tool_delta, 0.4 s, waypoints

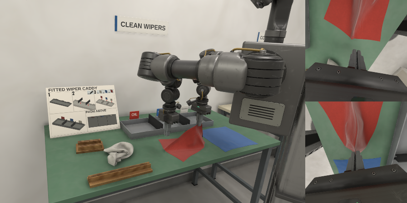R 299 453 1135, 0 100 0, -58 0 81, 2. L 104 464 1000, 0 100 0, 58 0 -82, 1. Base. Camera 583, 2 28 96, 100 -6 0

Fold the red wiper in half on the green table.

R500500500500500500498 L524482550500500503543
